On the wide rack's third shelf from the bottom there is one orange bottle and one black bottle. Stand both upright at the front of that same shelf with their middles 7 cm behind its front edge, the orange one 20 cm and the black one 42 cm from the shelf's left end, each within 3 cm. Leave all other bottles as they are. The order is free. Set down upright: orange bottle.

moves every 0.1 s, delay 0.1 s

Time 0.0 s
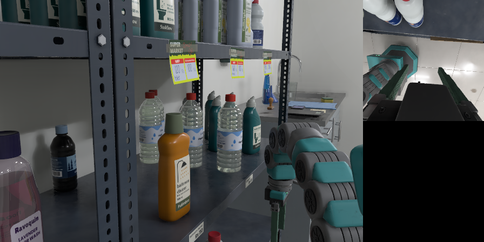C510 R570627480500600500548500588080e573556421

hold
R498498499500500501500
R494494498501499504500
R491491497502499506500
R490489495503499507500
R489486494504498508500
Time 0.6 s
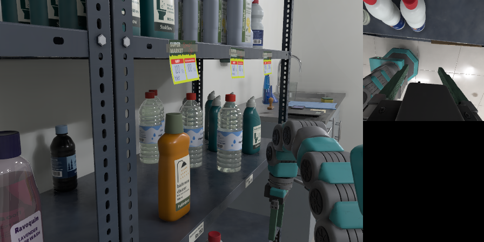C510 R567624479493600502547501588080e576555419

R488482493504498509500
R487478491504498510500
R486475490504498511500
R486472488504498512500
R485468487504497513500
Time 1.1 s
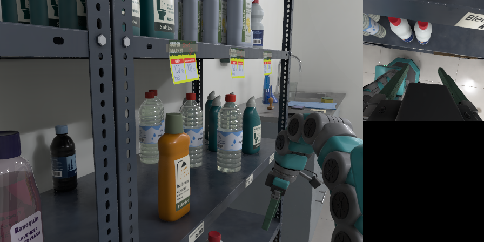C510 R560612474475596510544502590080e584554410

R484465485505497513500
R483463482505497513500
R483461480505497513500e515499479
R483460480505497514500e514500481
R482460481505497514500
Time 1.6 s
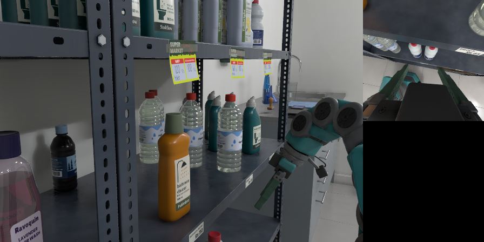C510 R550589463449584517537503593080e596553397

R482460482505497514500e521503487
R482460481505497514500e522504488
R482461480505497514500e518504487
R483462478505497514500
R484462477504497513500
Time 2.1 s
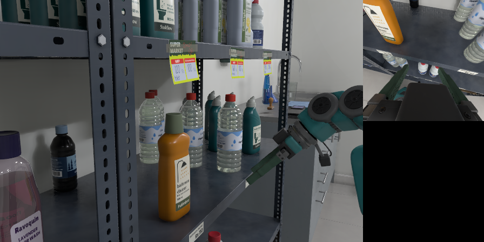C510 R542569452430568521532503595080e604554391

R485464479504498513500
R486468481505498513500
R487470481504498512500
R487472483504497510500
R487475487504498510500
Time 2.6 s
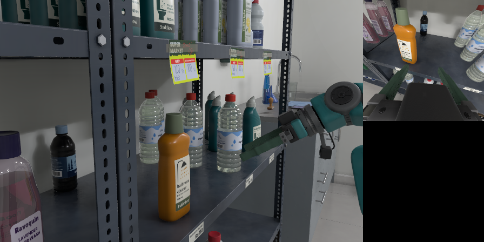C510 R534551440416549523527502596080e609556383

R487478488503498509500
R489482490503498507500
R492486493502499507500
R495491495501499505500
hold
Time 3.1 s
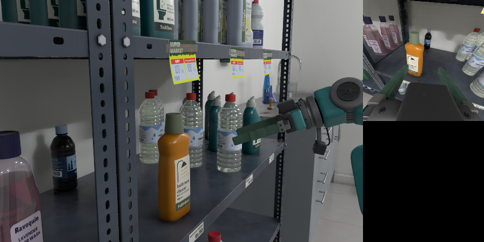C510 R529541434409535522524500597080e611557379

hold
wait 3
R500500502
hold
R499500502
hold
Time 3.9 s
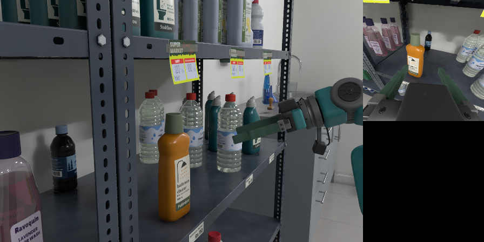C510 R529540434409534522524500597080e611557379

hold
R491496499501500501500
R483492498501499502500
R477490497500498503500
R475490497500498504500e487497500
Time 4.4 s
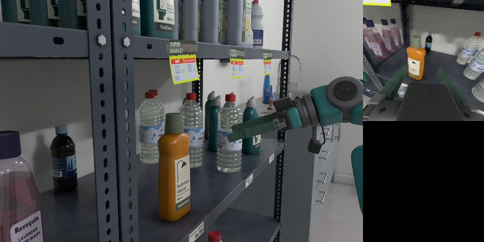C510 R525538433408533522523499597080e609556379

R473490497501498505500
R472491498501498505500
R472493499501498505500
R473495499501497505500
R477497500501498505500e499501508
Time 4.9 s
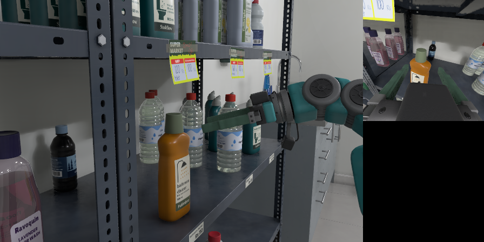C510 R510533431405525519519500598080e602555380

R481499500500498505500
R485498501501498504500
R488499503501499503500
R493500503
hold
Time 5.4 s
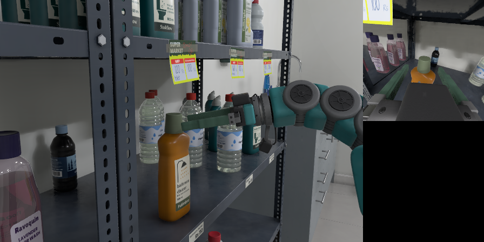C510 R500532431403518515515500599080e601555384

hold
hold
R495501502
R490501503
R486501503
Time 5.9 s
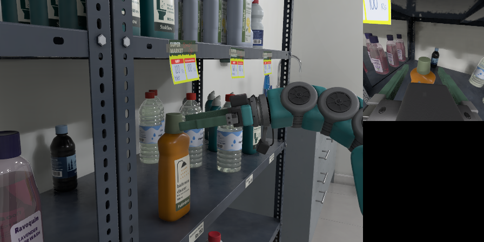C510 R499532431403517515516500599080e600555384

R484501504500500500492
R483502504
R483503504500500501484
R485502505
R488502504
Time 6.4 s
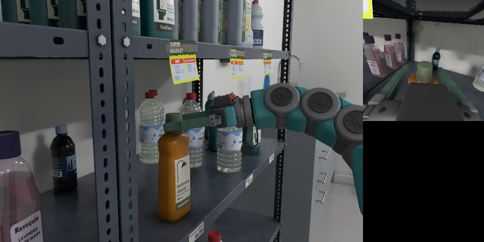C510 R490533432403517515515499599074e594554386

R493502502
hold
hold
R500499502500500500460
R500499502500500500460
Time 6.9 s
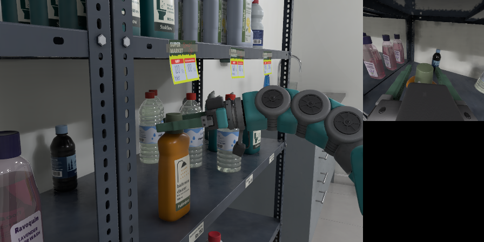C510 R487533432403517515515500599064e592554387

R500500501499500500460
R500500501499500500460
R500500501500500500460
R500501501500500499460
R500501501500500499490
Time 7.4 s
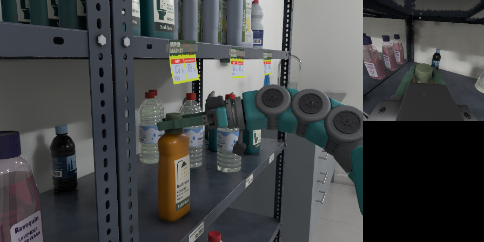C510 R487533433403517515515500599041e592554387

R499501501500500500490
R500500501500500500490
hold
hold
hold
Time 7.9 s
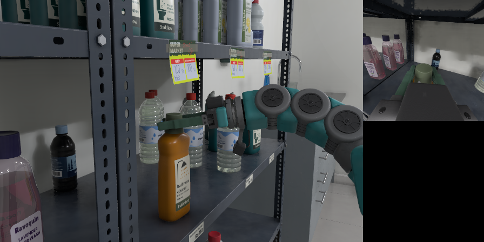C510 R487533433403517515516500599041e592554387

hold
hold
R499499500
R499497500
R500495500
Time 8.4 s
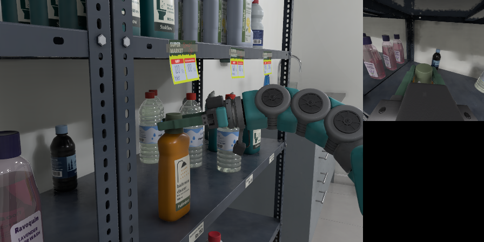C510 R487533433403517515516500599041e592554387

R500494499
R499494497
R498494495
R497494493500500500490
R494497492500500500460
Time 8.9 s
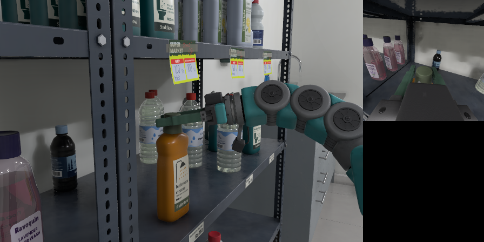C510 R486531431403517515516500599043e591553386

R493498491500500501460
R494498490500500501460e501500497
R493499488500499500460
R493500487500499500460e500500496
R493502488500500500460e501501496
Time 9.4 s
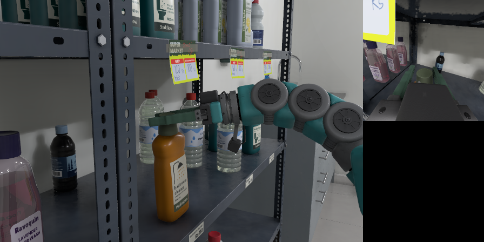C510 R483529425403517515515500599048e589553383

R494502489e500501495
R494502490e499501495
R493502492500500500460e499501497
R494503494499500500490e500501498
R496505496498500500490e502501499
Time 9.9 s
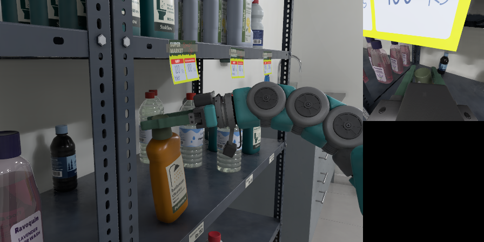C510 R479530418403517515515499599042e589553381

R497507497498500500490
R497509498
R497511500
R496513501
hold
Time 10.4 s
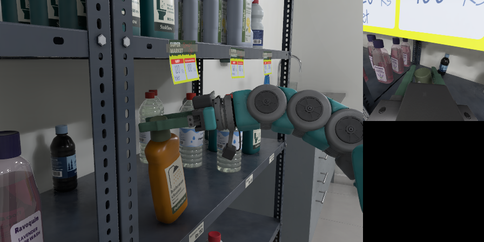C510 R479530416403516516516496599042e590553379

hold
R496513504
R496513504
hold
R496510504
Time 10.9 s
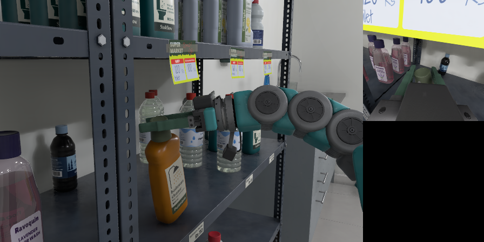C510 R479530415403516516516496599042e590553379

R497508503
R498505503
R499503502
R500503503
R501503504
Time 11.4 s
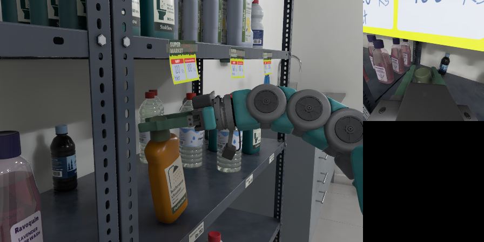C510 R479530416403517516516497599042e590553380

R501503506
R501503508
R502504510
R503504512
R503505513
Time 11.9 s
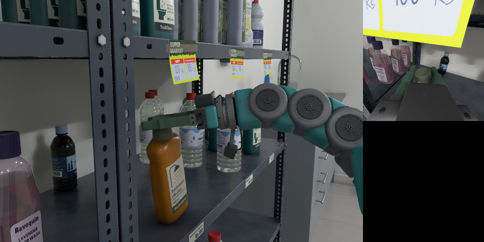C510 R480530418402516515515500599042e591553382

R502505513
R501506513
R501507514
R501507513
R501507512
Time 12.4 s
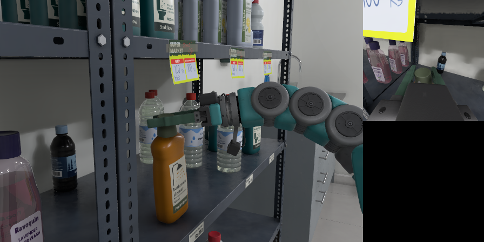C510 R483530423402516515515501599041e593553386

R501506511
R501506511
R501506511
R501506510
R501505508
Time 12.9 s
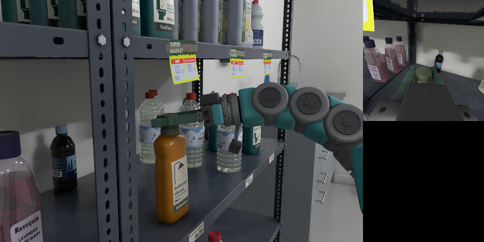C510 R484531429403516515515501599040e594553390

R500505506
R499504504
hold
hold
R499502502
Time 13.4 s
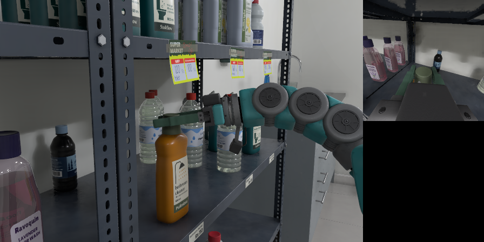C510 R485531430403517515515501599040e594553391

R499500501501500499516
R500500501
hold
hold
hold
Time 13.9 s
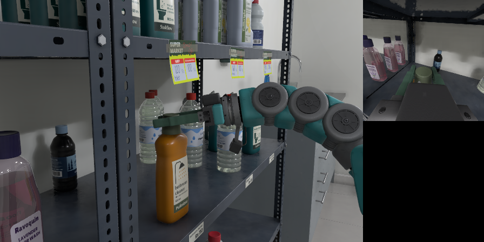C510 R485532430403517515515501599043e594553391

R500499501501500500500
hold
R501503501
R502505501
R502506501
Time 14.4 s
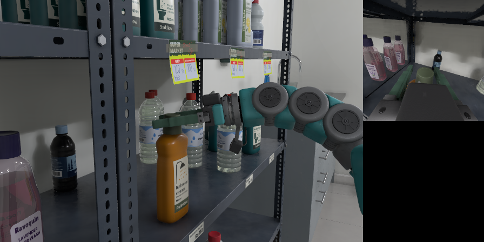C510 R485532430403517515515500599056e594553391

R502508501
R502507501
R502505502
hold
hold
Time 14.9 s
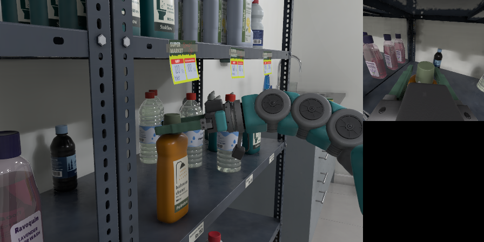C510 R486535430403517515515500599056e597555390

R500500501500500500460
R500500501500500500460
R500500501500500500460
hold
R500500501500500500460
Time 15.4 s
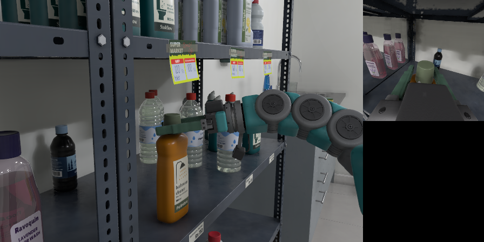C510 R486535430403517515515500599047e597555390

R500500501500500500490
R500500501500500500490
R499500501500500500490
hold
R500500501
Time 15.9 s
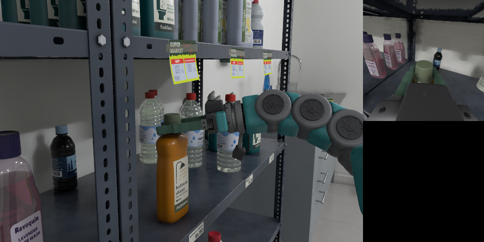C510 R486535430403517515515500599043e597555390

hold
hold
hold
R500498501
R500496501
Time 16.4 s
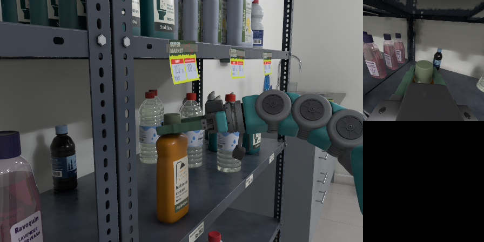C510 R486535430403517515515500599043e597555390

R500493500
R500492500
R500492501
R500492501
R501491501
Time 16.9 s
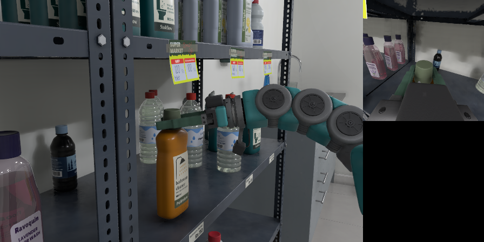C510 R486532430403517515515499599043e596553390

R501491501
R501492501
R500493501
hold
hold
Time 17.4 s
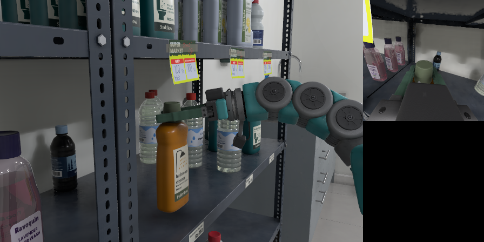C510 R486528430403517515515499599043e594552391

hold
hold
R499499499
R498499497
R497499495
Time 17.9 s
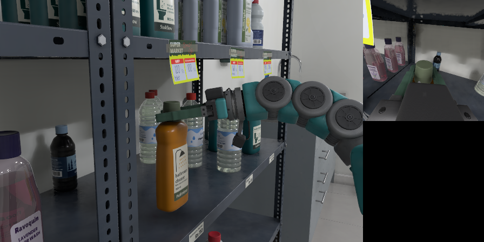C510 R486528430403517515515499599043e594552391

R497499494
R496499493
R496499492
R495499491
R495499491
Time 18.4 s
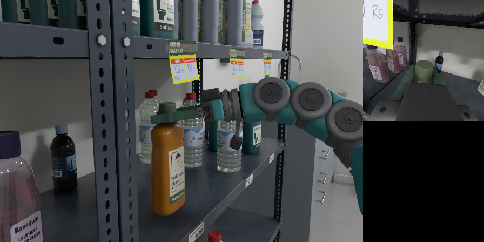C510 R484528426403517515515499599043e593552388

R494500490
R494500490
R494500491
R494500493
R495499493
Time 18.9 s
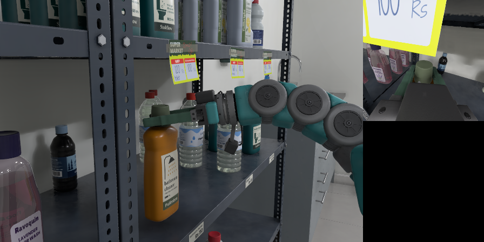C510 R480529420403517515516499599043e591552384

R497499494
R498499495
R498499497
hold
hold
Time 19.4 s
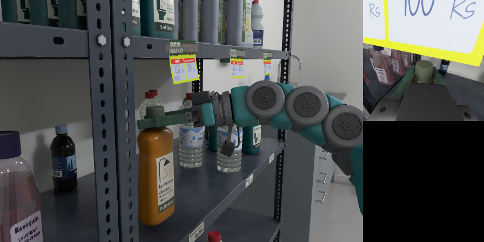C510 R478529416403517515515499599043e589552381

hold
hold
R500500501
R500502501
R500504501
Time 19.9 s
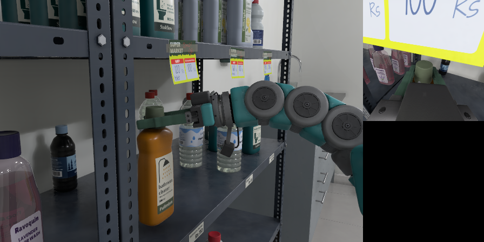C510 R478529416403517515515499599043e589553381

R501505501
R501506501
R500507501
R500507501
R501506502
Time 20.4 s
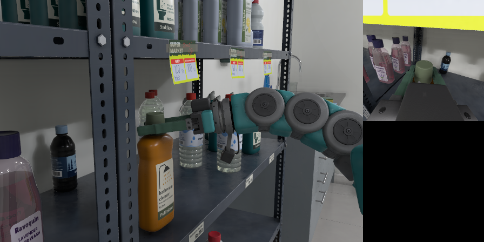C510 R478533416403517515515499599043e591554381

R501504501
R501502501
R501501500
hold
hold
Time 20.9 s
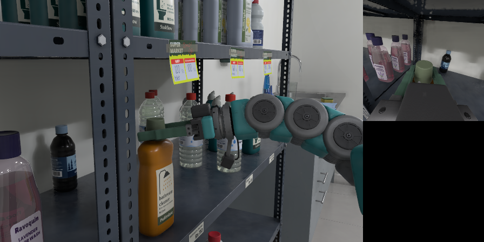C510 R478535416403516515515500599043e592555380

R500501501499500499500
hold
hold
R499501501499500500537
hold
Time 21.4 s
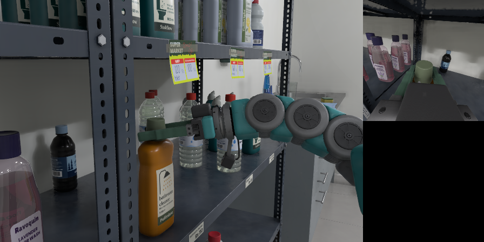C510 R479535416403517515516500599043e592555380

hold
hold
hold
hold
hold
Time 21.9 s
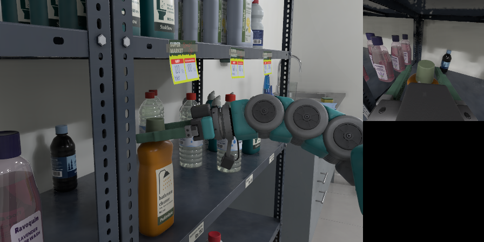C510 R478535416403517515516500599068e592555380

hold
R501500502
R507499500
R513497499
R519495498
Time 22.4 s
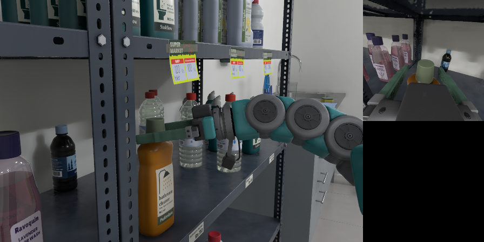C510 R480535416403517515515500599080e593555380

R522495499e513502493
R523495499
R521496499
R518497499
R514497500
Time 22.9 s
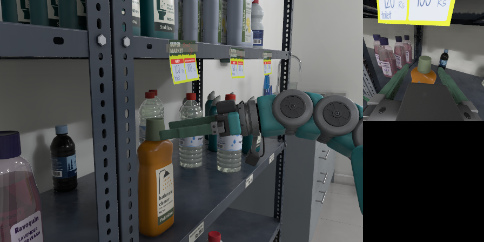C510 R491533414403517515515500599080e601556377

R507497500
hold
hold
hold
R507499502
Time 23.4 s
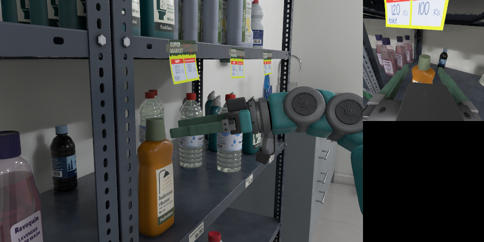C510 R495532413403517515516500599080e604557376

R513499503
R518500505500499499500
R520502509
R520505515500500499500
R519508519
